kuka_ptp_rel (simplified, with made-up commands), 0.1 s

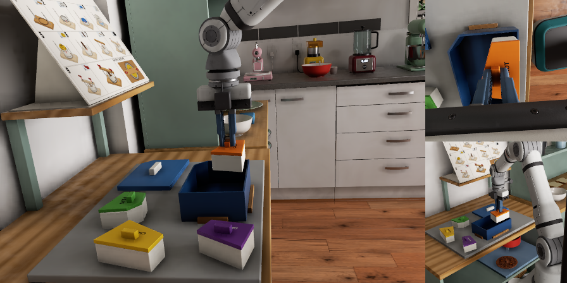R joints 28 28 97 0 55 69, 546 -257 142, 1 -1 -100, -99 11 -1, 11. Torso joints 520. Camera 536 536 366, 5 -96 -27, -100 -3 -8

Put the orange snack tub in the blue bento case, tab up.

PTP_REL {A1 -0.03, A2 0.83, A3 0.42, A4 -0.01, A5 -1.24, A6 0.04}
GRIP(7.3)
